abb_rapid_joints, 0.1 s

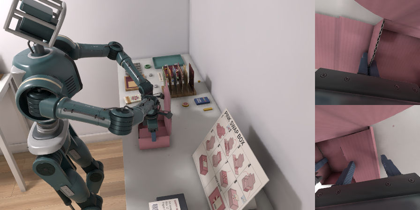R joints 80 24 -105 89 84 -63 68, 463 -54 81, 2 14 -99, -3 -99 -14, 69. L joints 73 31 -106 87 71 -63 61, 471 147 16, 7 0 -100, -3 -100 0, 3. Torso joints 467. Base. Camera 393 -1199 1027, 7 82 -56, 99 -13 -6
T_ROB_R: MoveAbsJ [80.2,23.9,-105.1,88.8,83.5,-63.3,68.4], vmax, fine, tool0;
T_ROB_R: g_MoveTo 68.9;
T_ROB_L: MoveAbsJ [72.8,31.4,-106.2,87.0,71.4,-62.7,61.0], vmax, fine, tool0;
T_ROB_L: g_MoveTo 2.5;
Set_torso [466.6];
Set_base [0.0,0.0,0.0];

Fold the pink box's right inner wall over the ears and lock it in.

T_ROB_R: MoveAbsJ [79.7,19.7,-106.6,84.9,82.5,-66.0,69.6], vmax, fine, tool0;
T_ROB_R: g_MoveTo 61.1;
T_ROB_L: MoveAbsJ [71.8,30.8,-106.5,85.8,71.1,-61.6,60.7], vmax, fine, tool0;
T_ROB_L: g_MoveTo 0.0;
Set_base [0.0,0.2,0.0];
